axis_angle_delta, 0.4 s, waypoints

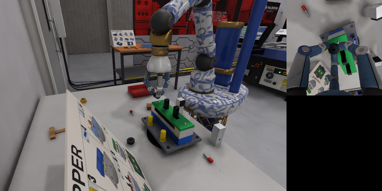R 499 44 144, 0 0 -100, -36 93 0, 23, tips 0 -20 147, 16 10 147, -16 10 147. Base. Camera 899 411 394, -60 -67 -44, -75 66 2

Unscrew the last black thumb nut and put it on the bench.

position: 6.0 -5.2 -0.9; rotation: -0.04 -0.04 -1.00 14.3; gripper: 0.8; thumb: 0.0 0.5 -0.2; index: -0.5 -0.3 -0.2; middle: 0.6 -0.4 -0.3
base: 0.0 0.0 0.0
